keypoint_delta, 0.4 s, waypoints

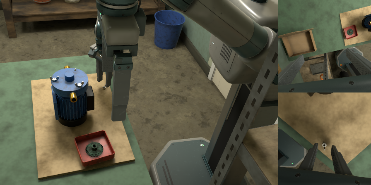R -71 885 1050, 0 100 0, -78 0 63, 40. L -13 387 441, 0 100 0, -20 0 98, 128. Camera 1761, 6 66 74, 100 -9 0

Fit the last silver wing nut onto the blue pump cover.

R501531499501499501500499499 L500500500500500500500500500
